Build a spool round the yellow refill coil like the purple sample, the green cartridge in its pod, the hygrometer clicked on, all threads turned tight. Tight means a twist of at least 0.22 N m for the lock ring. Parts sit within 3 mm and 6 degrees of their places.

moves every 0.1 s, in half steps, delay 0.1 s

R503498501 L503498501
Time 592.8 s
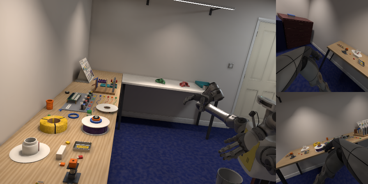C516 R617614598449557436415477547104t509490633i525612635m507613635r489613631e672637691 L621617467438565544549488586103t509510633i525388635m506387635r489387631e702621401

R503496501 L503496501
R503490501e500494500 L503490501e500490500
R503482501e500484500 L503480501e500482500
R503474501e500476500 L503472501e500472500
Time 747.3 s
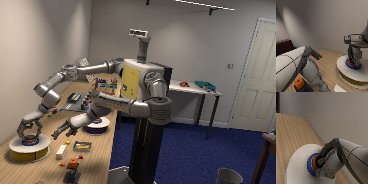C516 R377656502500600500415500448048t513519634i525583635m507584636r489543571e396585602 L427639487451587509551521583103t509510633i525387635m507387635r489456571e536578458

Rt501505500i500495500m500500499
Rt500499500i500495500m500501499
Rt500499500i500495500
Rt500506499i500498500m500496500r500500499
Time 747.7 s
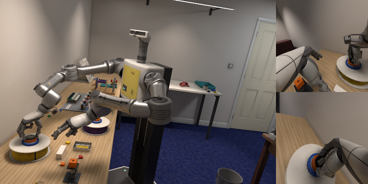C516 R377656502500600500415500448043t514522634i526578636m507583635r489543571e396585602 L427639487451587509551521583103t509510633i525387635m507387635r489456571e536578458

Rt501513498i499495499m500493499r500500497
Rt501519496i499492498m500491498
R500494504t501517497m500490498r500500497
R500490504t501517496i499490497m500489497r500500497
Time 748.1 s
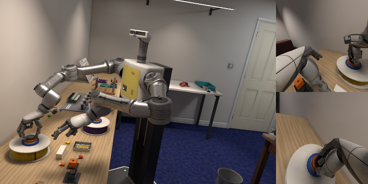C516 R377656502500600500415500448041t514523634i526578636m507582635r489543569e396585602 L427639487451587509551521583103t509510633i525387635m507387635r489456571e536578458

R502484504t501517496i499490498r500500497
R502482504t501517496r500500497
R502486504t501517496r500501497
R502492504t501517496r500501497
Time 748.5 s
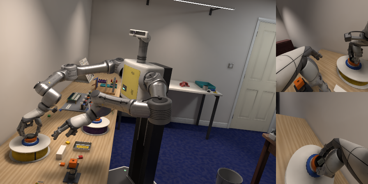C516 R377654502500600500415500448040t514523634i526578636m507582636r489543565e395584602 L427639487451587509551521583103t509510633i525387635m507387635r489456571e536578458

Rt501517496r500501497
Rt501517496
Rt501517496r500501498
R502500504t501517496
R502504504t501517497r500502499
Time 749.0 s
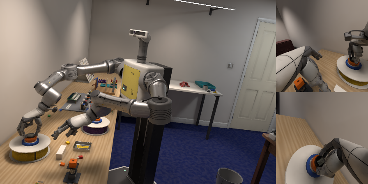C516 R377653502500600500415500448040t514523634i526578636m507582636r489545561e395583602 L427639487451587509551521583103t509510633i525387635m507387635r489456571e536578458

R502508504t501517497
R502510504t501514497i499492498m499491497
R502506504t500506499i499497499m500496499r500499500
Rt500500499i500501500m500501500
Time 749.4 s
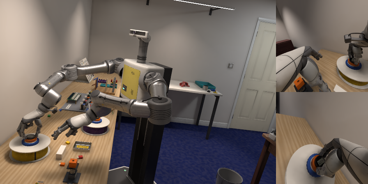C516 R377655502500600500415500448041t514523634i526578636m507582636r489547560e395585602 L427639487451587509551521583103t509510633i525387635m507387635r489456571e536578458

Rt500499500
Ri500501500m500501500
Rt500499500i500501500m500502500
Rt500498500i500502500m500503500
Rt499496500i500506500m500504500r500499502
Ri500505500m500502500r500499506
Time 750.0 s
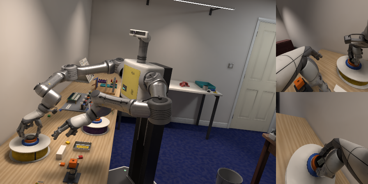C516 R377656502500600500415500448045t514521634i526580636m507585636r489545560e395585602 L427639487451587509551521583103t509510633i525387635m507387635r489456571e536578458

Rm500499500r500498507
Rr500499506
R500492504t500499500r500499505
R501486506
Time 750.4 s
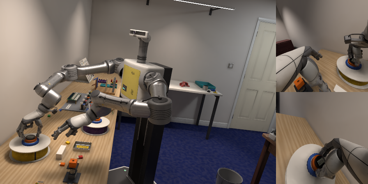C516 R377656502500600500415500448051t513518634i526585636m507585636r489543567e395585602 L427639487451587509551521583103t509510633i525387635m507387635r489456571e536578458

R501480513496504502500t499496500i499504500m500503500r500500502
R500478524493508503500t499492500i499507500m500507500
R501480539486512504500t498490500i500510500m500510500r500500501e477504544
R500486553480518505500t498489500i500511500m500511500e472510557
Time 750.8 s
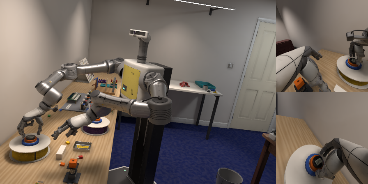C516 R377652504498600497413497450058t513514634i525588636m507588636r489543571e393583605 L427639487451587509551521583103t509510633i525387635m507387635r489456571e536578458

R500494562476522505500t498489500i500511500m500511500e472510562
R501498568476524505500t498489500i500511500m500511500
R501500568476524505500t498489500i500510500m500511500
R503502567475522503500t499490499i500507500m500510500
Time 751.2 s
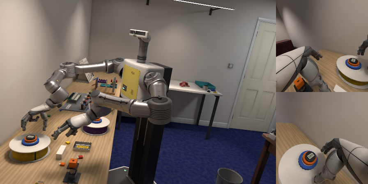C516 R377650515493598481407486465087t510500634i526603636m507602636r489543571e387584618 L427639487451587509551521583103t509510633i525387635m507387635r489456571e536578458

R503502567474522501500i500506499
R501502568474522501500
R500502562476522500500
R500502553478518499500
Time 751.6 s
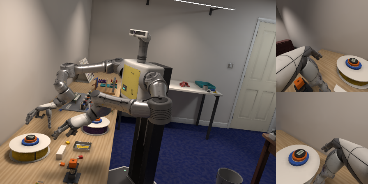C516 R376650528486592464403479484104t509490633i526611635m507612636r489543571e383588633 L427639487451587509551521583103t509510633i525387635m507387635r489456571e536578458

R501500539484512499500
R499500527489508501500
R501500515
hold
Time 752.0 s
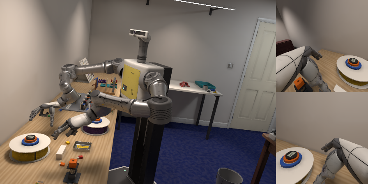C516 R376651536483587454402479496104t509490633i526611635m507612636r489543571e383592641 L427639487451587509551521583103t509510633i525387635m507387635r489456571e536578458

hold
R501498502499500498500
hold
hold
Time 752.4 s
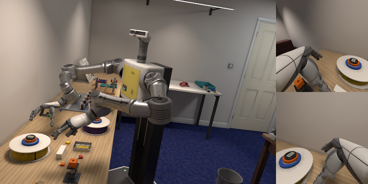C516 R376651537483587453402479497104t509490633i526611635m507612636r489543571e383592642 L427639487451587509551521583103t509510633i525387635m507387635r489456571e536578458

hold
hold
hold
hold
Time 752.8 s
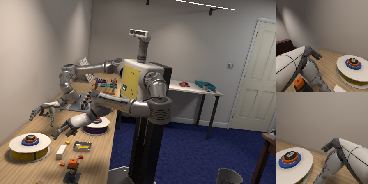C516 R376651537483587453402479497104t509490633i526611635m507612636r489543571e382592642 L427639487451587509551521583103t509510633i525387635m507387635r489456571e536578458

hold
hold
hold
hold
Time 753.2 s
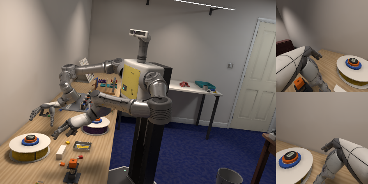C516 R376651537483587453402479497104t509490633i526611635m507612636r489543571e382592642 L427639487451587509551521583103t509510633i525387635m507387635r489456571e536578458

done
